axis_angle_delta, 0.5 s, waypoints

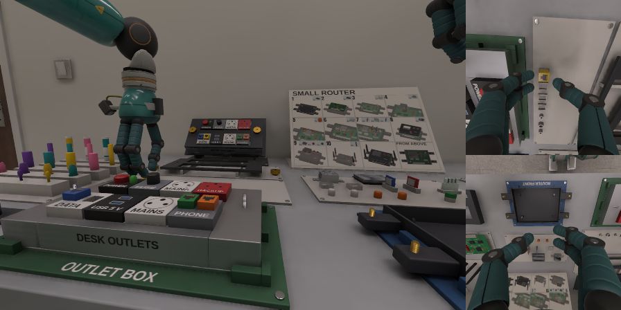R 414 -231 216, 0 0 -100, 0 100 0, 30, tips 0 -24 146, 12 23 147, -12 23 147. L 538 226 50, 0 0 -100, 100 -5 0, 29, tips 0 24 145, 12 -22 147, -12 -22 146. Base. Camera 184 10 133, 98 11 -16, 11 -99 0

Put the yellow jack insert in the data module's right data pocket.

right position: 0.0 0.0 0.0; gripper: 3.1; thumb: 0.0 0.0 0.0; index: 0.0 0.0 0.0; middle: 0.0 0.0 0.0
left position: 0.1 0.0 -2.0; rotation: -1.00 -0.10 -0.01 0.5; gripper: 3.0; thumb: 0.0 0.0 0.0; index: 0.0 0.0 0.0; middle: 0.0 0.0 0.0
base: 0.0 0.0 0.0
